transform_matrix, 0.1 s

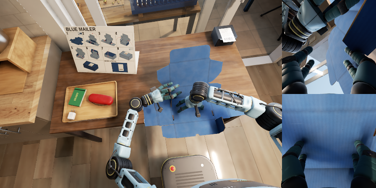R 479 7 14, 0 0 -100, 2 100 0, 112, tips 18 -66 131, 19 66 130, -19 67 131, -19 -66 131. L 555 94 137, 29 -96 2, 59 16 -79, 73, tips 18 44 131, 19 -45 131, -19 -45 131, -19 45 131. Base. Camera 228 236 859, 41 5 -91, -11 -99 -10
right matrix: -1.000 0.016 -0.002 0.479 0.016 1.000 0.000 0.007 0.002 0.000 -1.000 0.014; gripper: 0.112; thumb: 0.018 -0.066 0.131; index: 0.019 0.066 0.130; middle: -0.019 0.067 0.131; ring: -0.019 -0.066 0.131
left matrix: -0.755 0.589 0.288 0.555 -0.239 0.162 -0.957 0.094 -0.610 -0.792 0.019 0.137; gripper: 0.073; thumb: 0.018 0.044 0.131; index: 0.019 -0.045 0.131; middle: -0.019 -0.045 0.131; ring: -0.019 0.045 0.131
base: 0.000 0.000 0.000

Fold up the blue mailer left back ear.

right matrix: -1.000 0.022 -0.005 0.480 0.022 1.000 -0.001 0.007 0.005 -0.001 -1.000 0.007; gripper: 0.101; thumb: 0.018 -0.061 0.132; index: 0.019 0.063 0.132; middle: -0.019 0.062 0.133; ring: -0.019 -0.061 0.132
left matrix: -0.630 0.728 0.271 0.509 -0.236 0.153 -0.960 0.095 -0.740 -0.669 0.076 0.129; gripper: 0.074; thumb: 0.019 0.046 0.131; index: 0.019 -0.046 0.131
